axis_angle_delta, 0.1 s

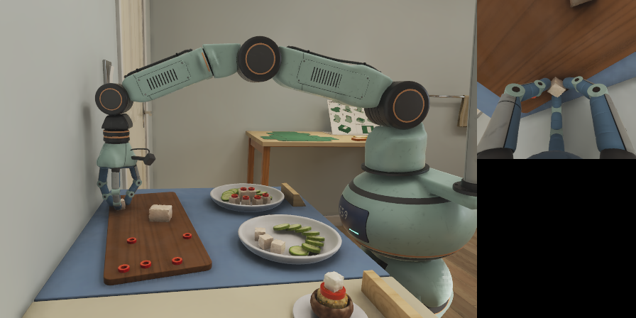R 676 -46 32, 0 0 -100, 84 55 0, 23, tips 0 -19 147, 18 10 147, -17 10 148. Base. Camera 525 780 309, -17 -96 -20, -98 17 3

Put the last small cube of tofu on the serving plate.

position: 0.0 0.0 0.1; gripper: 0.7; thumb: 0.0 0.2 -0.1; index: -0.3 -0.2 -0.2; middle: 0.3 -0.2 -0.2
